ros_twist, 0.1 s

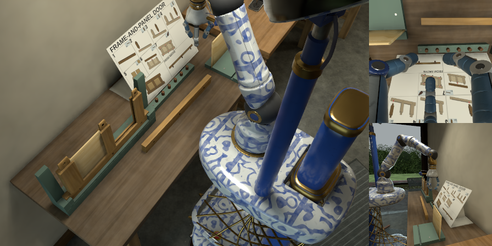R 492 -232 256, -3 0 -100, 48 88 -1, 45, tips 0 -30 147, 26 15 147, -26 15 147. Base. Camera -137 661 1242, 35 -45 -82, -79 -62 0

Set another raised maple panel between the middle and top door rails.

twist: {linear: {x: -0.002, y: -0.230, z: -0.052}, angular: {x: 0.00, y: 0.00, z: 0.00}}
gripper: {position: 0.044}
thumb: {thumb_x: 0.000, thumb_y: 0.000, thumb_z: 0.000}
index: {index_x: 0.000, index_y: 0.000, index_z: 0.000}
middle: {middle_x: 0.000, middle_y: 0.000, middle_z: 0.000}
cmd_vel: {linear: {x: 0.000, y: 0.000}, angular: {z: 0.00}}
